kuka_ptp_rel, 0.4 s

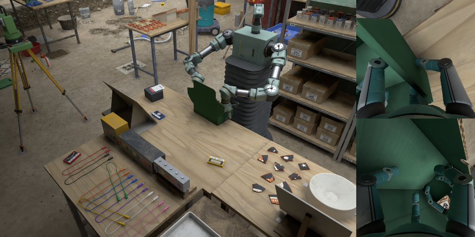R joints 60 28 -74 93 103 -78 -12, 494 -13 819, -1 51 -86, -2 86 51, 84, tips 0 -47 145, 45 25 146, -45 26 146. L joints 65 27 -76 90 104 -111 3, 513 125 805, 0 -1 -100, 7 100 -1, 38, tips 0 7 139, 26 -24 147, -28 -24 147. Torso joints 361. Base. Camera 1852 1064 2030, -55 -58 -60, -71 71 -4

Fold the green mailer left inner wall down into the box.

R: GRIP(107.7)
L: PTP_REL {A1 0.46, A2 1.08, A3 0.15, A4 0.57, A5 0.78, A6 -0.28, A7 -0.35}
L: GRIP(31.0)
